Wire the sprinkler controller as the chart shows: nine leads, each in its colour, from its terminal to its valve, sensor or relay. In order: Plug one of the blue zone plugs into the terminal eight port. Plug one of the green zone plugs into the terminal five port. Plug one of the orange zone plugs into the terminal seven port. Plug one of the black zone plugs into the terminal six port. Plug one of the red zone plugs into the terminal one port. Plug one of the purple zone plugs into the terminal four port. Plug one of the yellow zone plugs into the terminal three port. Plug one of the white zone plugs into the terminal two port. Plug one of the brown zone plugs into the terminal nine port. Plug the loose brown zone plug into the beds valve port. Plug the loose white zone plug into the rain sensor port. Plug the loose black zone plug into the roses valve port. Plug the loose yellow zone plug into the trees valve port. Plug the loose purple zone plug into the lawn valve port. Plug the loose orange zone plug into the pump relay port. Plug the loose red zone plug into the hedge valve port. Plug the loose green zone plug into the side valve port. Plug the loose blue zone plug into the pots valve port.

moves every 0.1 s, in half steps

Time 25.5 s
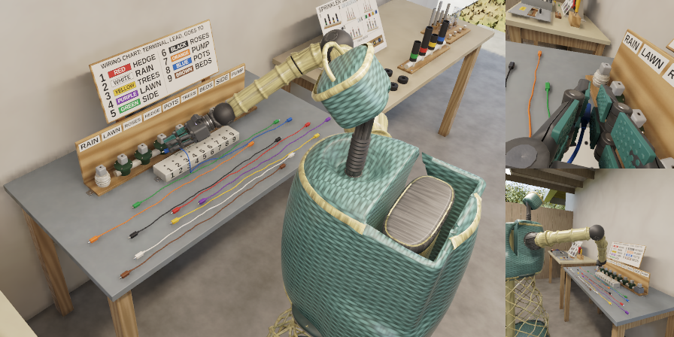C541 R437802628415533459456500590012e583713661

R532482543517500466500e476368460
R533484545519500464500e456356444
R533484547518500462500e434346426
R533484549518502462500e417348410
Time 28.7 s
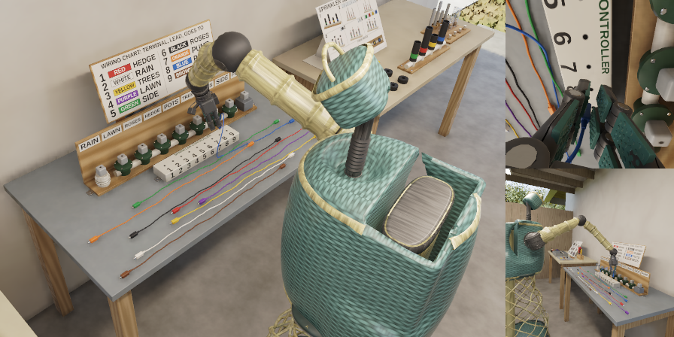C541 R475814680528595512459500591012e492682586

R502498500
hold
hold
hold
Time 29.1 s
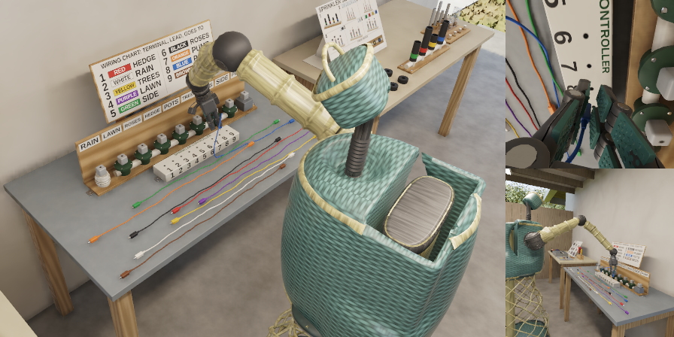C541 R475814680528595512459500591012e492682586

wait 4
R498502500
R498508500
R498514502
R498520504502500500500
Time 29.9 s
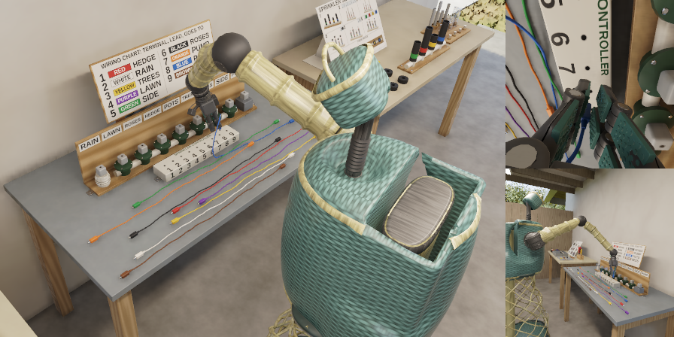C541 R475816681528595512459500591012e492684587

R498522504
R498522502
R498520502
R500520500
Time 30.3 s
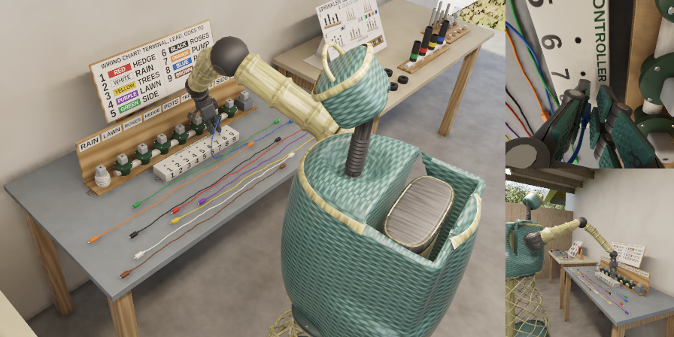C541 R475820681528595513459500591012e491687588

R500520500
R500518498
R500520500
R500522500
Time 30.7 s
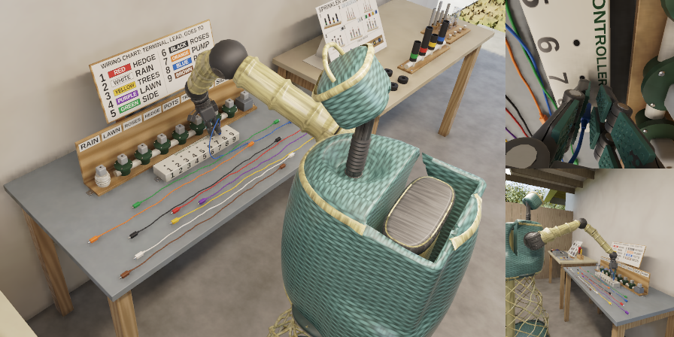C541 R475823681529595513460499591012e490690588

R500524500
hold
R500518500
hold
hold
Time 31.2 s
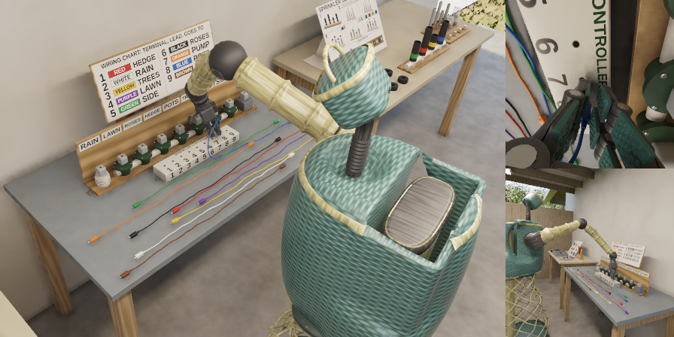C541 R475824681529595514460499592012e489691588

R498510500
R498506500
R498502500498498502500
R500500500498498502510
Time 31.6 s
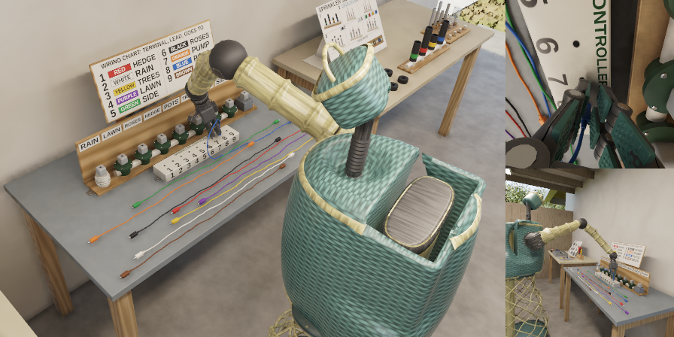C541 R475824681529595513459500591012e490690588

hold
hold
R500498498
R502496500
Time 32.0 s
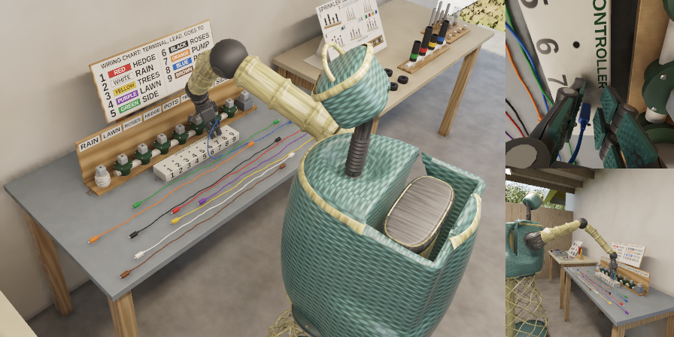C541 R474824681528595513459500591022e490690589

hold
hold
hold
hold
hold
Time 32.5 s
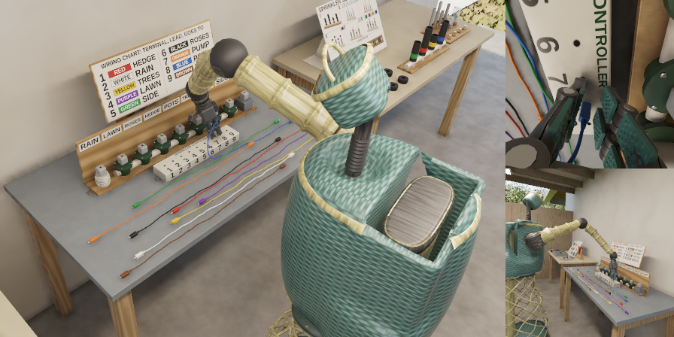C541 R475824681528595513459500591022e490689589

R496490496
R489476495
R483452492
R477434486500498502500
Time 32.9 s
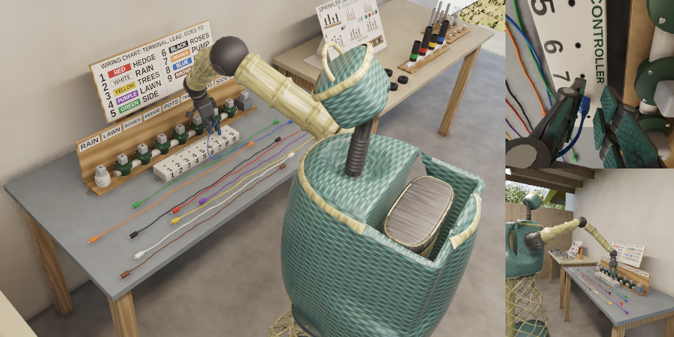C541 R472817680528595513459500591022e491686587

R468422481499494506500
R463418474495488509500
R462426466491482515500
R459438456488480519500
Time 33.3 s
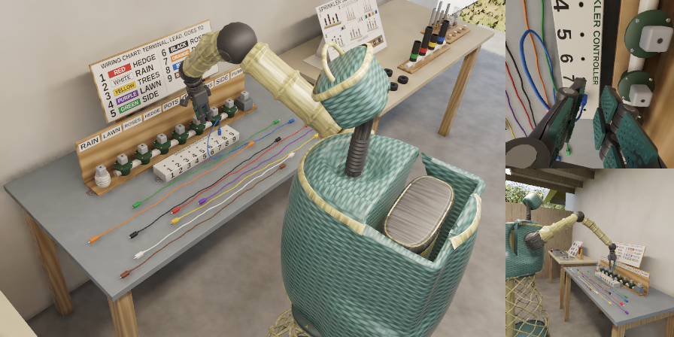C541 R464801674518598511450499586022e496673582

R456450444484478522500
R451462437482478524500
R451476431480480524500
R452486426479482526503
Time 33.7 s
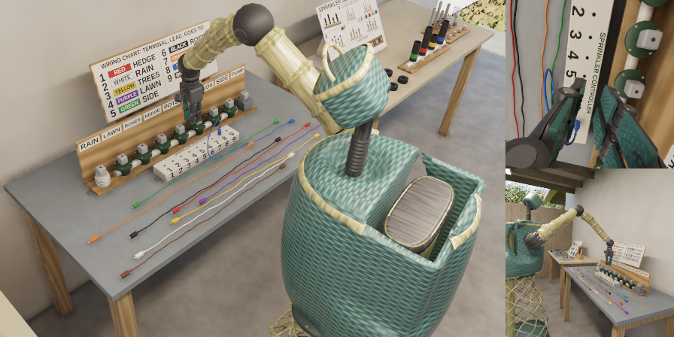C541 R454793660500600500437500578022e507660584

R454494424477482526500e561466550
R454498422475484527500e560478558
R454506422474488525500e555492565
R454510422474490525500e551502569
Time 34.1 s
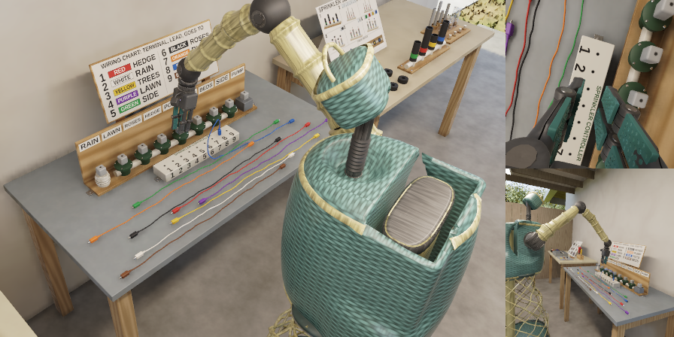C541 R444793643483597482429500570025e518655594

R454514422473492527500e550512575
R456518422471494527500e546524580
R458522424471498527500
R458526424471500527500
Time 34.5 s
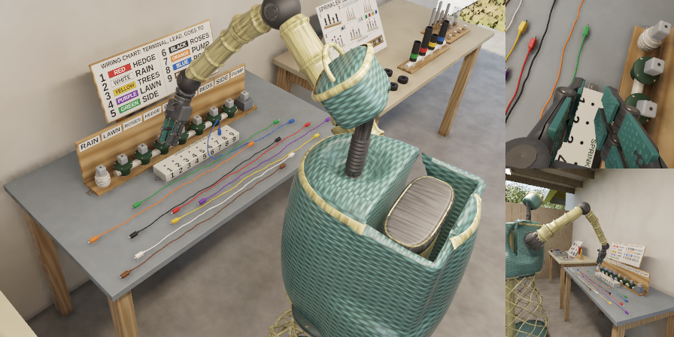C541 R434797626466586463426500568025e527659609

R458528424471502527500
R458530426471502527500
R460534426471504527500
R461538428473508527503
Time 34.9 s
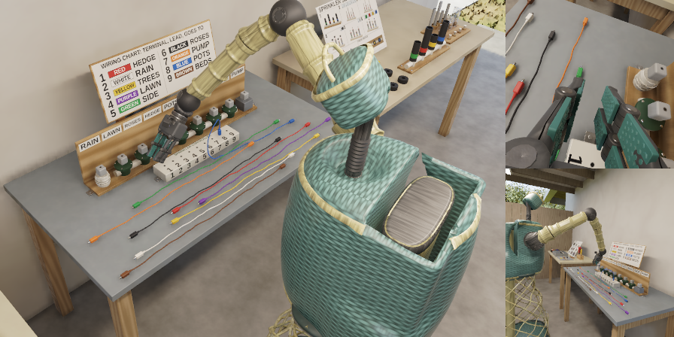C541 R425804610450569448428500569025e534673627

R461542430473512527500
R463544431473514527500
R466550437475514527500e532646579
R468554443477516526500e522648562
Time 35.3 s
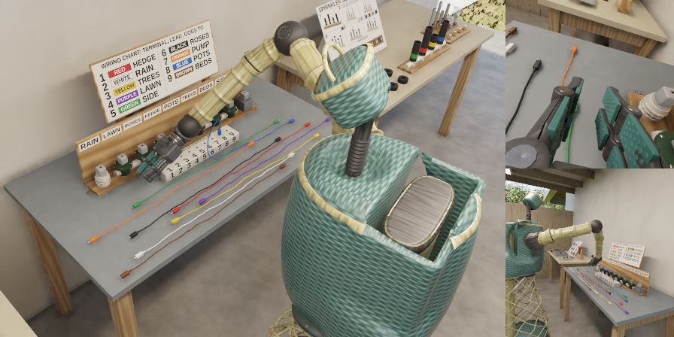C541 R417813596434549443434500576028e540699645

R471560447480518524500e519652550
R476562456482518522500e520652540
R485556469488514517500
R492548483491510511500
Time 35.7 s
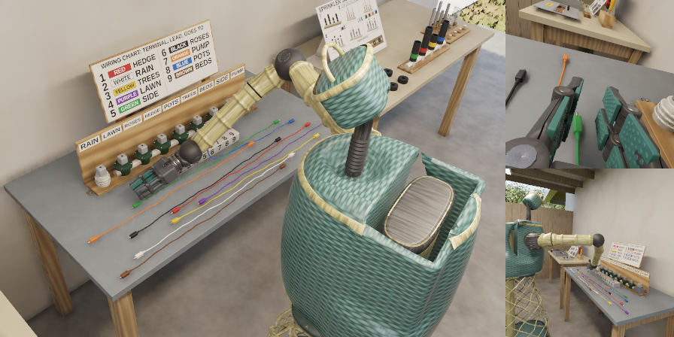C541 R412824588422533446443500582028e543728652

R497534492
R500522496498502502500
R500510496
R500506498
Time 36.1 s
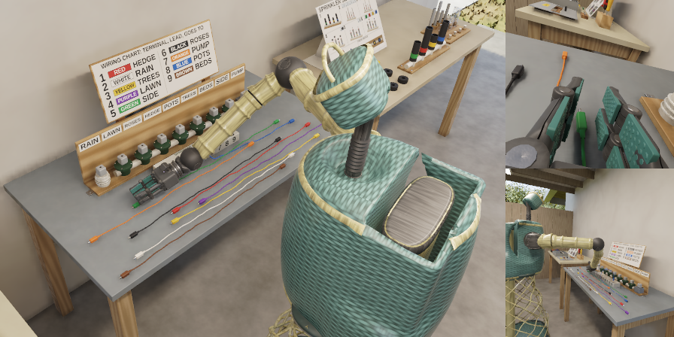C541 R412828587421531447444500583028e545737654

hold
hold
hold
hold
R500502500
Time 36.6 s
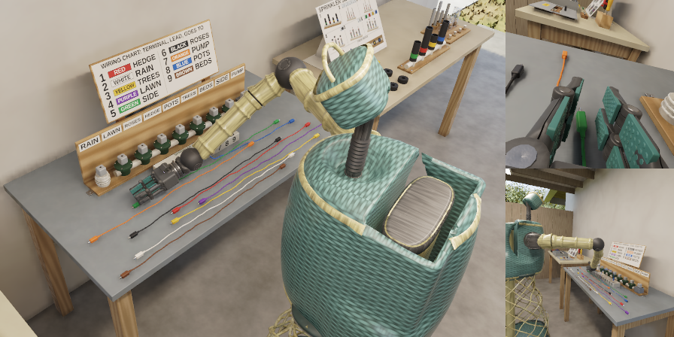C541 R412828587421531447444500583028e544737654

R500506500
R500512498500502500500
R500514500
R502514502
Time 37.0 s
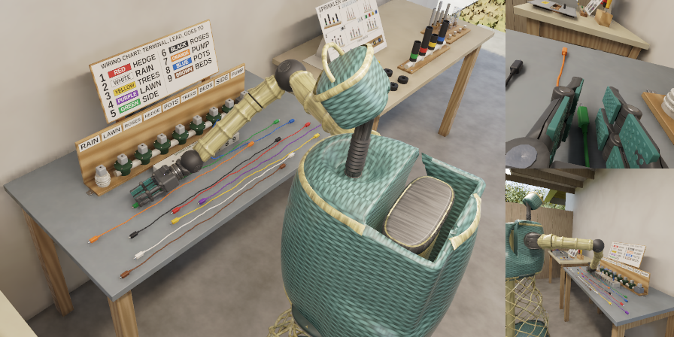C541 R412831587421531447445500583028e545739654

R500512500
R500510498
R498506500
R500502500
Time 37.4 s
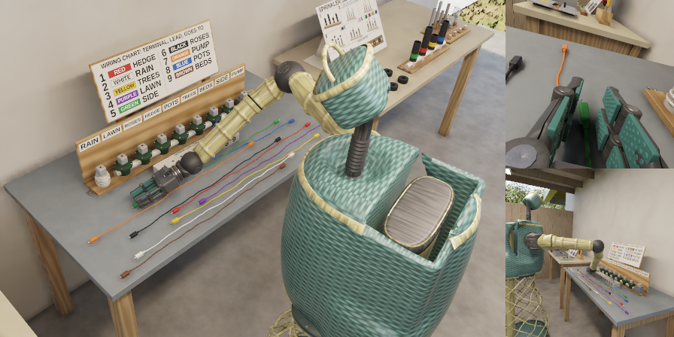C541 R412833587421531447445500583028e544741653

hold
R500500500
R500500500500500500472
hold
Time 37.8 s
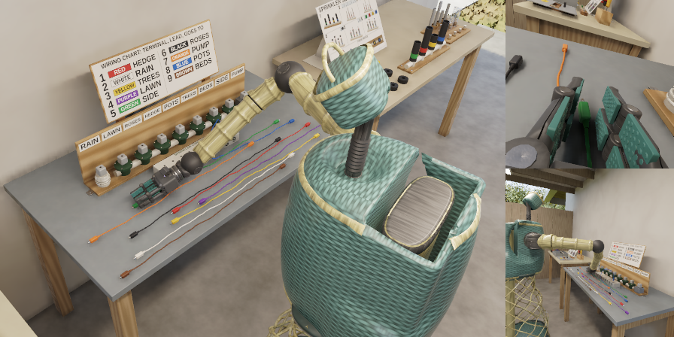C541 R412833587421531447445500583027e544741653

hold
hold
hold
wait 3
R498500498
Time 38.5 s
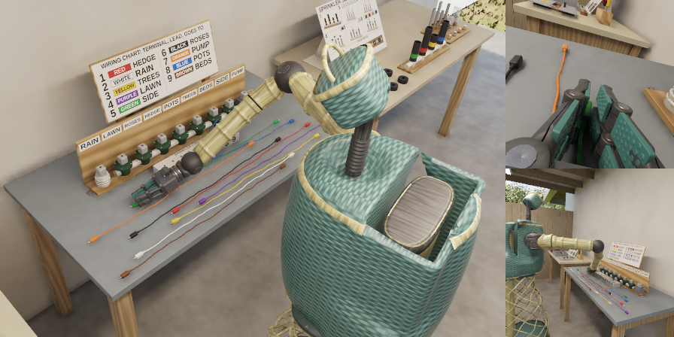C541 R412833587421531447445500583012e544741653

hold
hold
hold
R500492500
R502482502502500498500
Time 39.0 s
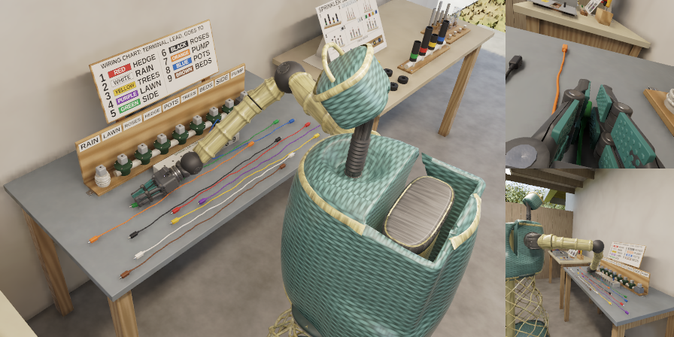C541 R412833587421531447445500583012e544741653

R505468506507498491500
R509456511511496485500
R514448517514494479500e484374481
R518446522518494476500e479354468
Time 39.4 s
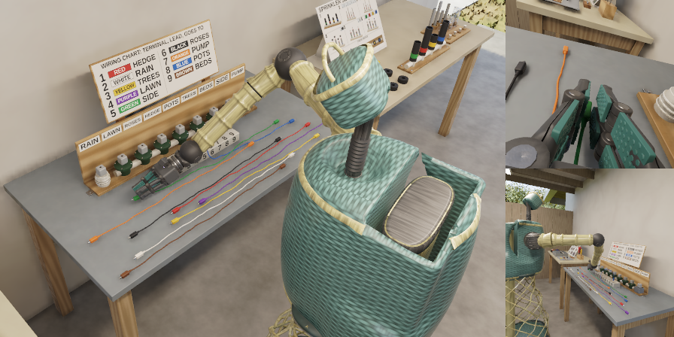C541 R413824590425541448443500582012e543724652

R521448528518494474500e467342449
R523450534519496472500e461338432
R526452540521496472500e457338416
R529452545523496470500e453338396
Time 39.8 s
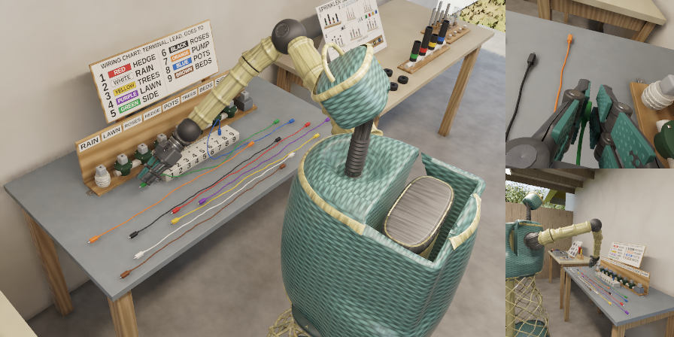C541 R419814597436561453440500580012e537692640

R533454549525498467500
R533456553525500467500
R536460557525500467500
R536464561525502467500
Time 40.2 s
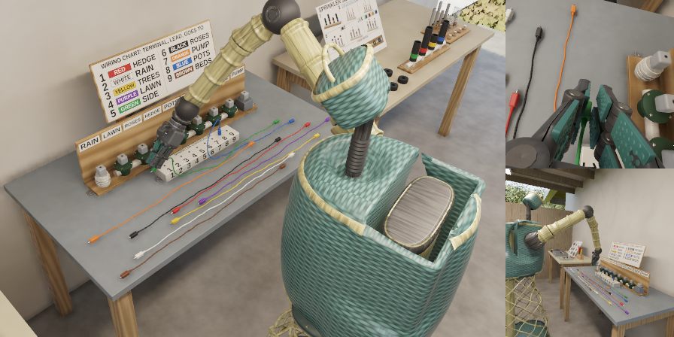C541 R426804608452580464440500580012e526664614

R536468563525502467500
R536470563523504468500
R536474561523504470500
R538480562523506470500
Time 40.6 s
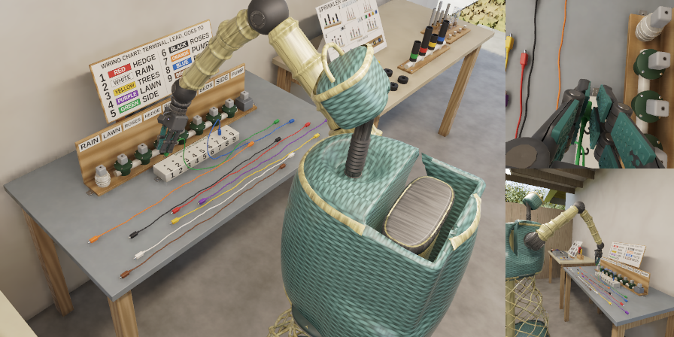C541 R434798621471593479442500581012e515654588

R539486566523508468500
R539492568523508468500
R539498566521510468500e443530433
R539506566521510468500e454536464
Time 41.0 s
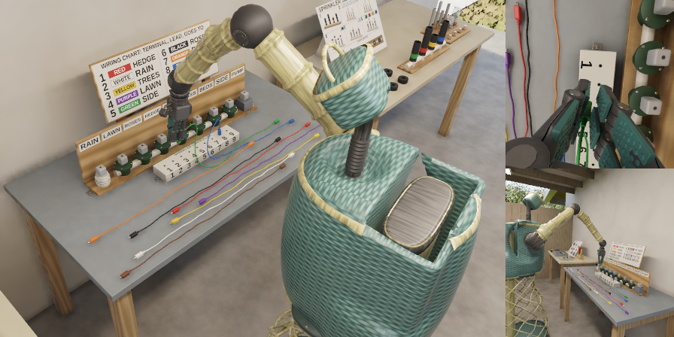C541 R441796634489599493446500584012e504657571

R537516565519512468500e463540488
R534526563519514468500e462548504
R530536557519514468500e463554512
R525546548517514468500e462564520
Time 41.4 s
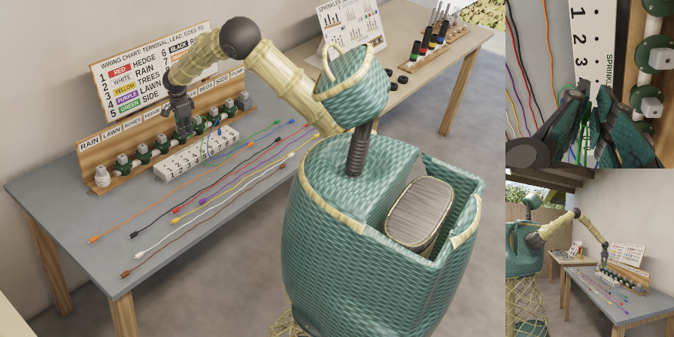C541 R450801649515599507456500590012e497666572

R520552540513512473500e466566525
R515552533510510479500e470560523
R512546521509508485500e475550515
R507530509505504491500e487530511
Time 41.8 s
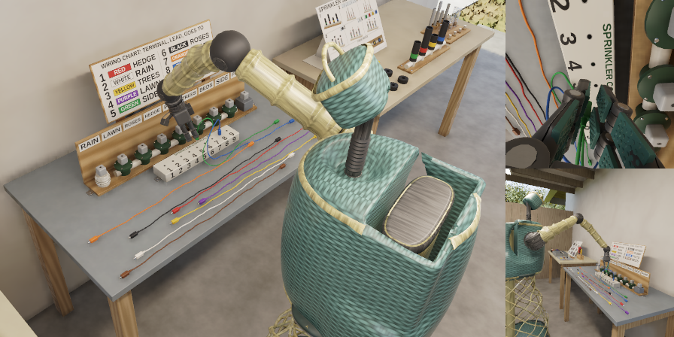C541 R453810656530595512463500593012e491678577

R502516502e497514510
Re500502504
R500502500500500500500
hold
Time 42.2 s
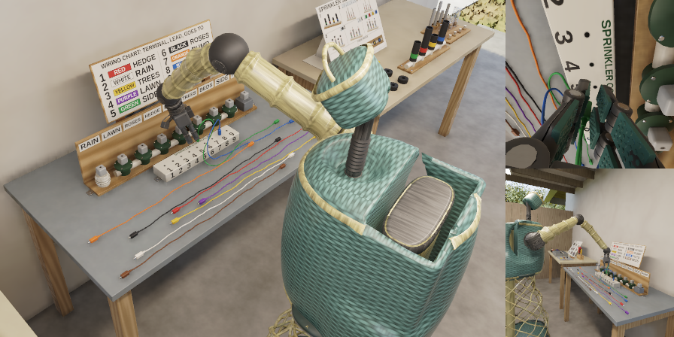C541 R454814657533594513464500593012e490680578

hold
R500498498
R500500500
R498504502
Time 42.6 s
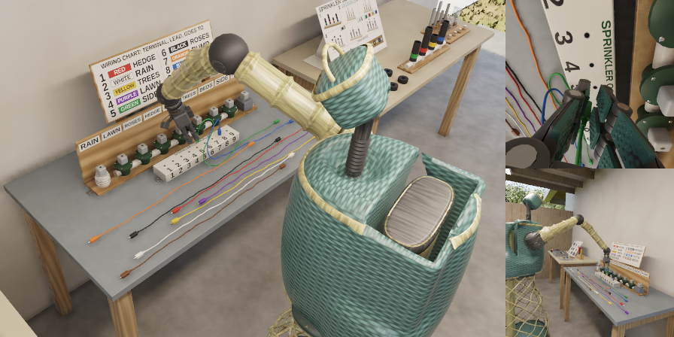C541 R454814657533594513464500593012e490680578

R496510504
R496516504
R497520506
R497522506
